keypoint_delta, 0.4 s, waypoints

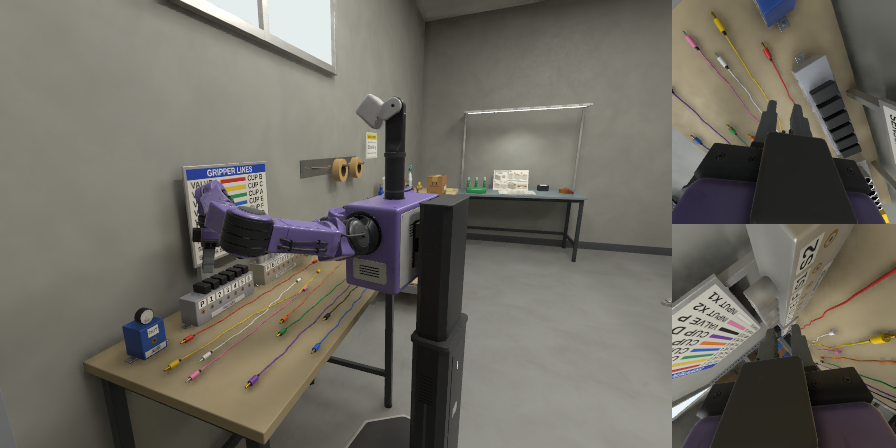R -165 396 1419, -75 42 -51, 53 84 -9, 22. L -384 327 919, -15 99 -4, -42 -2 91, 22. Base. Camera 521, 0 22 98, 100 2 0

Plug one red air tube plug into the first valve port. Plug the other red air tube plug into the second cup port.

R487447508551605533579574532 L498527479487499480505499491 B500500500
